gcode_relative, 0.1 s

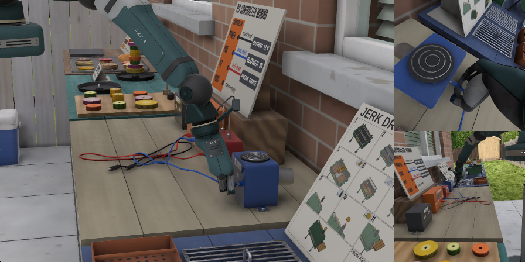R 321 -644 31, 40 26 -88, -36 -84 -41, 3, tips 19 33 106, 19 58 108, 6 45 63. Base. Camera -504 -1612 514, 58 77 -26, 80 -60 1

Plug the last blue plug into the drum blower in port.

G91 G1 X-2.5 Y1.5 Z-0.6 A0.0 B0.0 C-0.3 S7.7
